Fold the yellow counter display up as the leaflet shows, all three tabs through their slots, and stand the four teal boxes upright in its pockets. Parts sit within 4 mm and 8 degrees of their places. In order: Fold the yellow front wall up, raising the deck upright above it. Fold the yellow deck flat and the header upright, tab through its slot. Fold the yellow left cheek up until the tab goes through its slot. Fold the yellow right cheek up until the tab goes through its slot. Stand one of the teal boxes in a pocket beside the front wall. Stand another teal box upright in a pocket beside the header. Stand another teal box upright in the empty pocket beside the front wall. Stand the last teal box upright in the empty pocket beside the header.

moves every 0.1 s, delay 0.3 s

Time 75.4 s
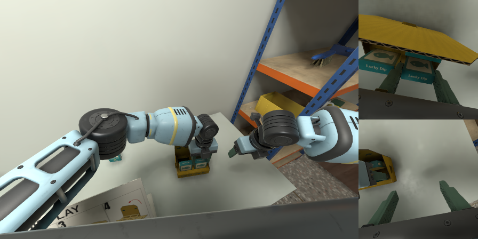C544 R559615319496596526599499516080e633555275 L523642323502600491599499517056e454563300

hold
hold
hold
L501495499
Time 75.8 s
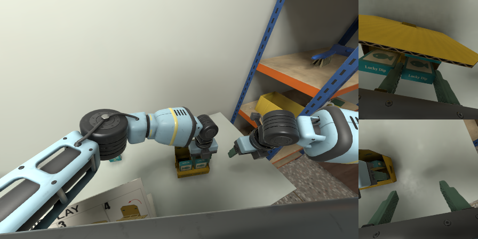C544 R559615319496596526599499516080e633555275 L523642323502600491599499517061e454563300

L501486498
L498477498500500501503
L494472498502499501500e489478505
L483475499506499501507e479474506
L469481501510499502500e467473506
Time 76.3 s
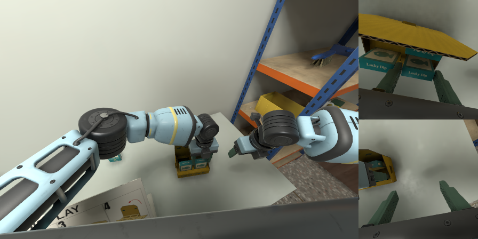C544 R559615319496596526599500516080e633555275 L523640323502600491599499517061e454562300

L457486504513499503504
L450488505514498503500
L447490507512498502503
L447495507509499502500e456483495
